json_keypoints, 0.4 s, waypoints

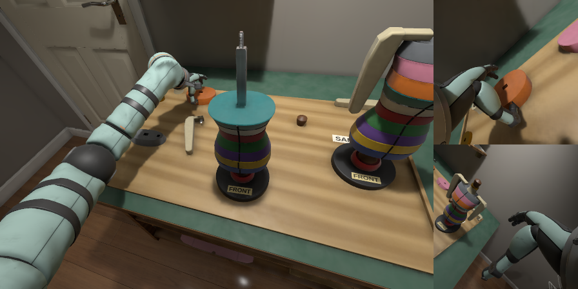R 422 -373 407, 17 2 -98, 98 8 17, 81, tips 13 -20 98, 18 98 99, 3 99 100. L 774 300 32, 13 -8 -99, -99 -6 -12, 81, tips 13 -9 91, 22 -117 85, 4 -106 97. Base. Head 18 31. Camera 244 27 443, 60 27 -75, 29 -95 -10
{"right": {"points": [401.4, -374.8, 524.9, 372.9, -377.0, 398.0, 471.6, -368.6, 415.6], "thumb": [12.8, -19.9, 98.3], "index": [17.9, 98.4, 98.8], "middle": [2.9, 98.8, 100.0]}, "left": {"points": [759.1, 309.8, 151.0, 724.5, 297.2, 26.1, 824.2, 303.4, 38.5], "thumb": [13.2, -8.8, 91.4], "index": [21.7, -117.1, 85.2], "middle": [3.7, -106.4, 97.3]}, "base": [0.0, 0.0, 0.000], "head": [0.316, 0.549]}

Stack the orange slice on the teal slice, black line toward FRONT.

{"right": {"points": [400.8, -374.8, 525.2, 372.3, -377.2, 398.2, 471.0, -368.7, 415.8], "thumb": [12.8, -20.0, 98.3], "index": [17.9, 98.6, 98.5], "middle": [3.0, 98.8, 100.0]}, "left": {"points": [759.1, 309.8, 125.5, 725.0, 297.2, 0.7, 824.1, 303.5, 13.1], "thumb": [13.2, -8.6, 91.3], "index": [21.6, -116.5, 85.6], "middle": [3.6, -116.5, 95.1]}, "base": [0.0, -0.1, 0.000], "head": [0.314, 0.549]}
